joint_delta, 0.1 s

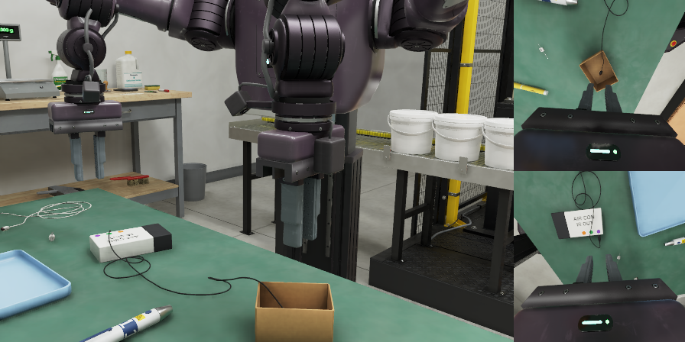R joints 118 57 -121 115 -77 10 -89, 434 -263 132, 0 0 -100, 82 -58 1, 24. L joints 112 25 -122 81 -70 23 41, 563 167 132, 0 0 -100, -97 24 0, 21. Torso joints 720. Base. Camera 1090 345 332, -89 -40 -23, -41 91 1

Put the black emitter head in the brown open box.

done
